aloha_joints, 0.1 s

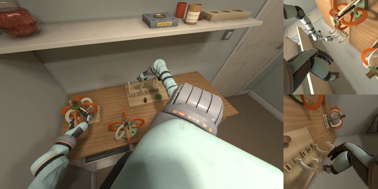R joints 3 39 37 72 92 -88 -73, 382 -612 183, 35 -31 -88, 67 74 1, 26, tips 13 20 104, 18 59 105, 3 59 105. L joints 26 17 -51 111 31 -39 -60, 411 -110 305, 90 -36 -25, 38 92 2, 35, tips 12 -15 104, 18 -63 105, 3 -63 105. Torso joints 440. Base. Head -57 49. Camera 35 -68 750, 36 -55 -76, -84 -55 0
[0.459, 0.289, -0.884, 1.939, 0.535, -0.675, -1.054, 0.44, 0.012, -0.015, 0.104, 0.018, -0.063, 0.105, 0.003, -0.063, 0.105, 0.060, 0.683, 0.653, 1.263, 1.609, -1.542, -1.277, 0.33, 0.013, 0.020, 0.104, 0.018, 0.059, 0.105, 0.003, 0.059, 0.105, 0.440, 0.000, 0.000, 0.000, -0.994, 0.855]

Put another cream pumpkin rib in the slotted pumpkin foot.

[0.458, 0.290, -0.884, 1.940, 0.535, -0.675, -1.054, 0.44, 0.012, -0.015, 0.104, 0.018, -0.063, 0.105, 0.003, -0.063, 0.105, 0.086, 0.692, 0.649, 1.209, 1.593, -1.526, -1.319, 0.33, 0.013, 0.020, 0.104, 0.018, 0.059, 0.106, 0.003, 0.059, 0.105, 0.440, 0.000, 0.000, 0.000, -0.993, 0.855]
